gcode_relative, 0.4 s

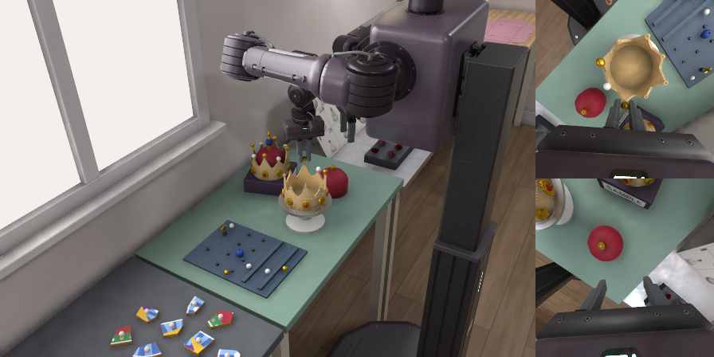R 351 -265 181, 0 0 -100, 71 -71 0, 66. L 382 -43 197, -1 1 -100, 71 71 0, 14. Base. Camera -296 1084 966, 49 -68 -54, -83 -56 -5

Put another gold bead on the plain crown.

T2 G91 G1 X1.2 Y-0.6 Z-4.2 A0.0 B0.0 C0.0 S11.2
